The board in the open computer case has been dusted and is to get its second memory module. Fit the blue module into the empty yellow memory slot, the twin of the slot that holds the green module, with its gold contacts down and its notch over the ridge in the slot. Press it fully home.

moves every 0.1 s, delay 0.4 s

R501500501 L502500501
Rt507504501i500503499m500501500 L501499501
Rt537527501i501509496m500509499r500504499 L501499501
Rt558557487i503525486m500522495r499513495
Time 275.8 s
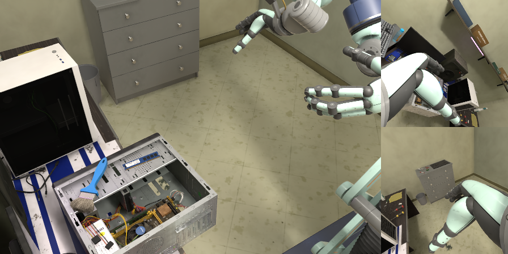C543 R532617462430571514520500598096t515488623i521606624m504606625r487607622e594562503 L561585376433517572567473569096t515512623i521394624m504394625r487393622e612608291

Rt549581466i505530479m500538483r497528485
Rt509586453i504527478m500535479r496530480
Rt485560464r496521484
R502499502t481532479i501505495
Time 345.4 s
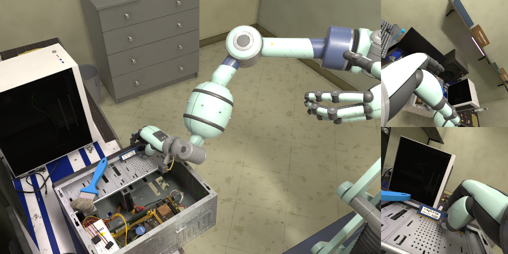C543 R459697439446580524452446569009t515534624i514571627m506544566r490542559e540622464 L561586374433518572567473569096t515512623i521394624m504394625r487393622e613610289

hold
R501499502
hold
R501499502
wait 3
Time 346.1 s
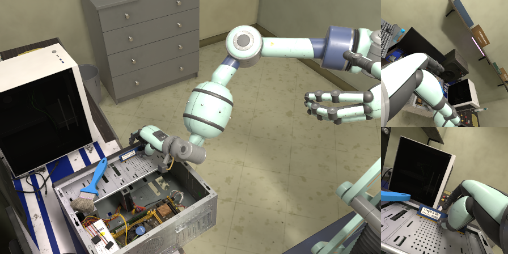C543 R459697439446580524452446569010t515534624i516573627m506544566r490542559e540622464 L561586374433518572567473569096t515512623i521394624m504394625r487393622e613610289

R501499502
R500499503
hold
hold
hold
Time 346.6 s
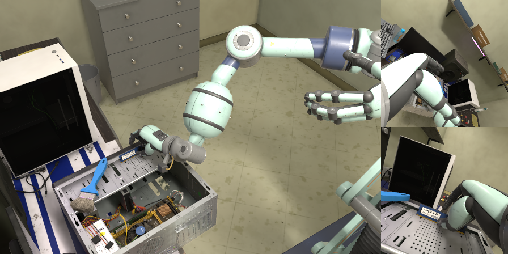C543 R459697439446580524452446569010t516534624i516573627m506544566r490542559e540622464 L561586374433518572567473569096t515512623i521394624m504394625r487393622e613610289

Rt500501500
R501499502
Rt500501500
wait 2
R502500500
R502500499
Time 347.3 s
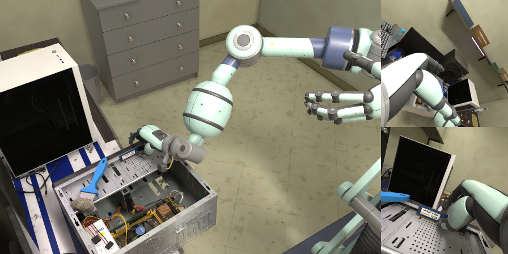C543 R458697440446580524452446569011t516533625i516573627m506544566r490542559e540622464 L561586374433518572567473569096t515512623i521394624m504394625r487393622e613610289

R502500499
hold
hold
R501499501
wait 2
R501498502
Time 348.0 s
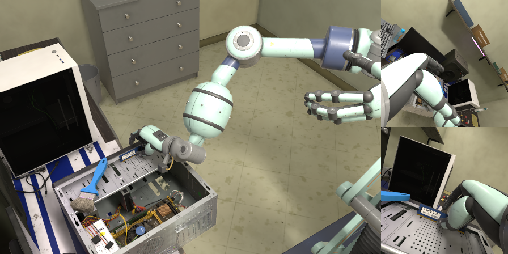C543 R459697439446580524452446569010t516534624i516573627m506544566r490542559e540622464 L561586374433518572567473569096t515512623i521394624m504394625r487393622e613610289

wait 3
R504495503495500497500t499499500i499493499m500500508r500498507
R507493505489500493500i499490499
R511493509486499492500m500500506
R514496513485499491500
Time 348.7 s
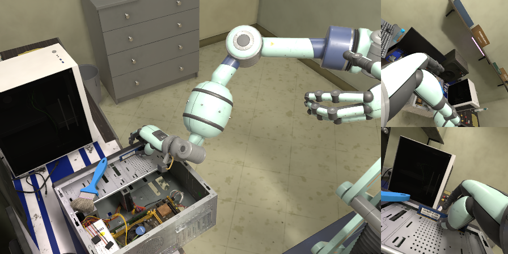C543 R458697439446580524452446569010t516534624i516573627m506544566r490542559e540622464 L561586374433518572567473569096t515512623i521394624m504394625r487393622e613610289

R516498515485500491500t501505499i501495499
R516499515485500491500t501509497i501492497m500500497r500500497
R512500512486499492500t500499500i500499500m500500501r501500500
R507499509488499493500i499501501m500500501r500500501
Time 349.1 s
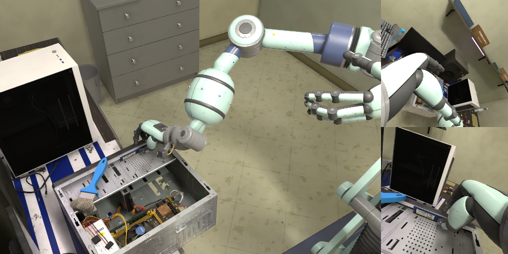C543 R463695442455589508447466577006t515533625i515564626m506544574r490540566e543618476 L561586374433518572567473569096t515512623i521394624m504394625r487393622e613610289

R504499504493500495500
R503499501497500498500
hold
R501499501
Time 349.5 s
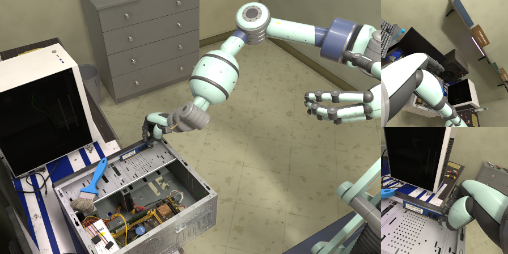C543 R468695446466593488444490582003t515534624i515561625m506543574r490540566e549617488 L561586374433518572567473569096t515512623i521394624m504394625r487393622e613610289

hold
hold
Rt500504500i501496500
Rt500505500i501495500
Rt500505500i501495500
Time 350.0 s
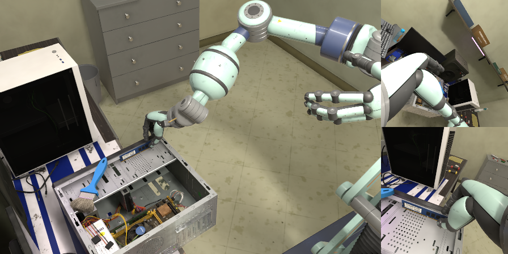C543 R468695446466593487443492582004t515533624i515561626m506543574r490540566e550617490 L561586374433518572567473569096t515512623i521394624m504394625r487393622e613610289

Rt500504500i500495500
Rt500504500i500495500
Rt500504500i501495500
Rt500505498i501494497
Rt502514494i503485493m500500497r500500497
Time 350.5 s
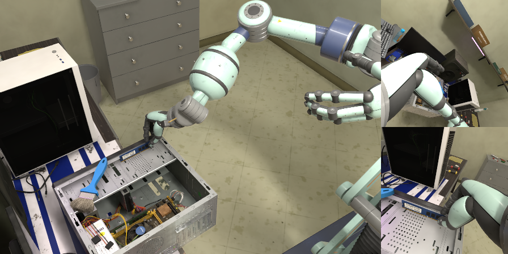C543 R468695446466593487443491582000t515538624i516556626m506543574r490540566e550617489 L561586374433518572567473569096t515512623i521394624m504394625r487393622e613610289

Rt502523489i504477489
Rt503525489i504476489m500500497r500500497
Rm500500497r500500497
Ri504477488m500500497
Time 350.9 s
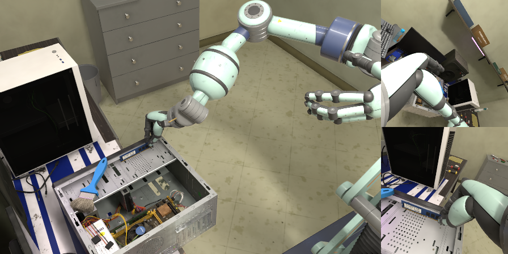C543 R468695446466593487443491582000t515539625i517553626m506544574r490540566e550617489 L561586374433518572567473569096t515512623i521394624m504394625r487393622e613610289

Rt503524489m500500497r500500497
Rm500500497r500501497
hold
Rm500500498r500497499
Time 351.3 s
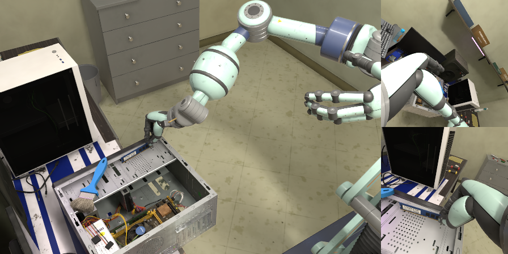C543 R468695446467593487443491582000t515540624i517552625m506544570r490540562e550617489 L561586374433518572567473569096t515512623i521394624m504394625r487393622e613610289

hold
hold
hold
hold
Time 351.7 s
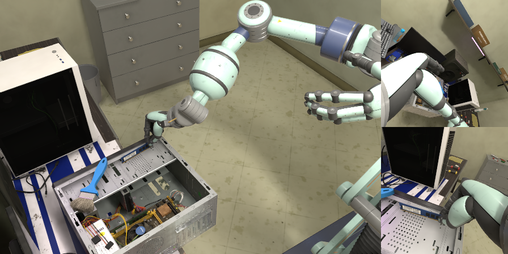C543 R468695446467593487443491582000t515540624i517552625m507544566r490540559e550617489 L561586374433518572567473569096t515512623i521394624m504394625r487393622e613610289

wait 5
R502497501
R503494500
R504489498
R505485495
R508481490
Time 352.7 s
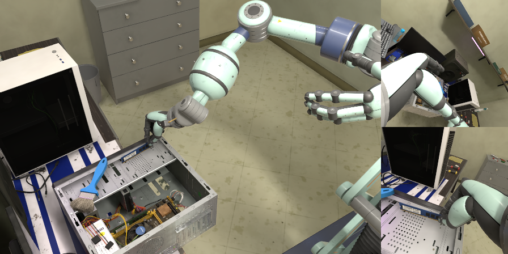C543 R468695446467593487443491582000t515540624i517552625m507544566r490538558e550617490 L561586374433518572567473569096t515512623i521394624m504394625r487393622e613610289

R511479484
R512480476501501499500
R510483468501503498500e483490466
R505489462502504496500
